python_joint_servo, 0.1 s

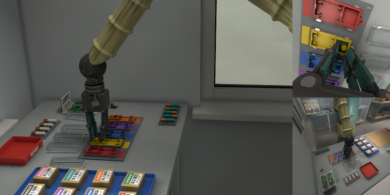R joints 126 12 3 89 -16 -38 86, 824 -308 36, 0 0 -100, 99 16 0, 24. Torso joints 511. Base. Camera 188 883 655, 34 -87 -35, -94 -35 -4
arm.servo_j([2.197, 0.203, 0.056, 1.555, -0.278, -0.656, 1.501])
arm.gripper.move(0.024)
torso.move(0.511)
base.move(0.000, 0.000, 0.000)

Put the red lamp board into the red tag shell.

arm.servo_j([2.222, 0.204, 0.052, 1.559, -0.270, -0.677, 1.500])
